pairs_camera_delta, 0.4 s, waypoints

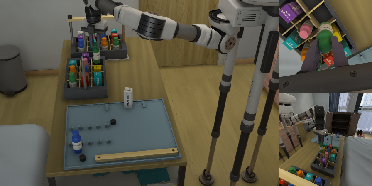R -206 -226 1638, -1 82 58, 96 17 -22, 23. Base. Camera 959, 0 -82 -58

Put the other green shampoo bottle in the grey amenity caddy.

position x=-1 y=+10 z=+32 rotation rx=+0.5 ry=-6.2 rz=-4.5 grip=-3 | base forward=+0 left=+0 turn_left=+0.0
